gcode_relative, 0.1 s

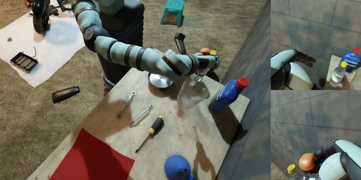R 629 -193 310, -20 77 -61, 94 32 10, 27, tips 14 19 104, 19 58 105, 4 59 105. L 421 59 365, 37 -67 -64, -78 -60 18, 81, tips 13 10 103, 18 -89 104, 3 -89 105. Camera 643 -610 720, -29 35 -89, 79 61 -2

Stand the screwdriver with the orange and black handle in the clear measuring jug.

T1 G91 G1 X0.8 Y-0.4 Z-14.3 A0.6 B0.6 C-0.5 S11.8
